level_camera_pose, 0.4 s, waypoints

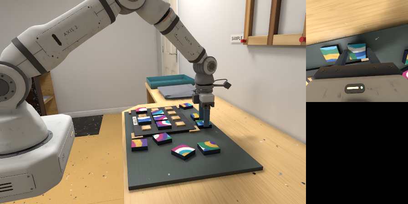R 191 320 777, 0 100 0, 3 0 -100, 60. Base. Camera 1156, -2 28 96, 100 6 0
R548580444500600500503500400060 B500500500

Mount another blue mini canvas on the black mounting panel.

R548582444500600500503500400060
